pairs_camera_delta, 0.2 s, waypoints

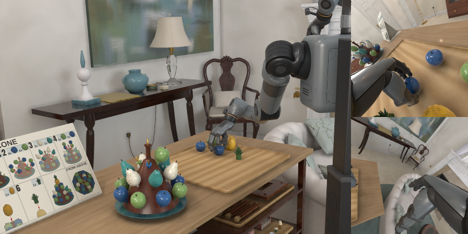R 620 -317 1866, 4 97 23, -4 -22 97, 96, tips 17 -13 122, 29 106 123, 6 107 125, -18 107 121. L 206 148 1992, 3 97 23, 85 -15 51, 52, tips 17 -12 124, 27 -80 125, 6 -81 125, -13 -40 66. Base. Camera 645, -4 -97 -23

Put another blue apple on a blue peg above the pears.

R: position x=+0 y=+0 z=-1 | L: position x=+0 y=+3 z=+0 rotation rx=+0.2 ry=+0.0 rz=+0.0 grip=-9 thumb thumb_x=+0 thumb_y=-3 thumb_z=+0 index index_x=+0 index_y=+5 index_z=+0 middle middle_x=+0 middle_y=+6 middle_z=+0 ring ring_x=+0 ring_y=+0 ring_z=+0 | base forward=+0 left=+0 turn_left=+0.0
